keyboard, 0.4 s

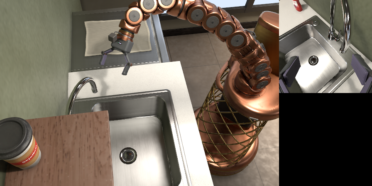R -118 859 681, -38 63 -68, -86 1 50, 96. Camera 2089, -1 83 55, 100 1 0

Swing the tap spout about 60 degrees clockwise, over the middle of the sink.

> a39 f6 w4 i3 e7 j2
